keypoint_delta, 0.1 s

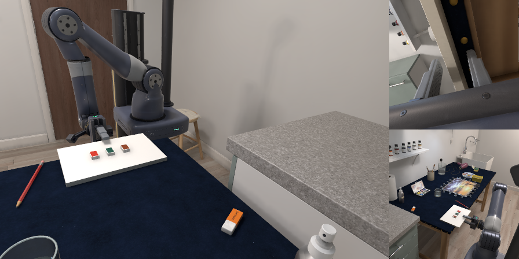R -252 351 640, 56 -1 -83, 1 100 -1, 38. Camera 1137, 3 40 92, 100 -8 0

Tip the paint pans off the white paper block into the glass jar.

R502499495500538500499464500
